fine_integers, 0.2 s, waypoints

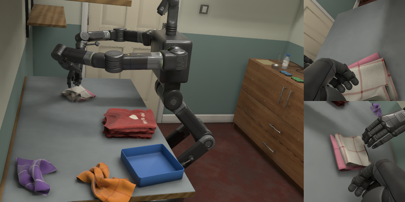R 497 -222 88, 1 6 -100, 17 98 6, 20, tips 15 30 125, 21 64 125, 4 64 125, -12 65 122, -27 67 110. L 541 10 86, 3 4 -100, 70 71 5, 44, tips 14 -17 124, 21 -76 125, 4 -76 125, -12 -77 122, -28 -78 109. Base. Camera 586 1742 784, -26 -88 -40, -96 23 13
49732,-22189,8818,2741,31242,938,1974,1495,2955,12450,2073,6448,12541,397,6410,12514,-1245,6507,12156,-2715,6653,10957,54100,987,8618,11928,28914,714,4385,1447,-1717,12429,2111,-7601,12500,393,-7602,12504,-1245,-7724,12192,-2758,-7835,10939,0,0,0

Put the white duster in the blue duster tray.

49726,-22227,8807,2745,31243,922,1969,1485,2957,12451,2072,6492,12543,396,6403,12516,-1249,6521,12162,-2707,6650,10959,53418,1775,10601,10800,29404,539,4401,1460,-1692,12430,2108,-7607,12497,396,-7609,12500,-1242,-7735,12191,-2753,-7854,10937,3,22,-1
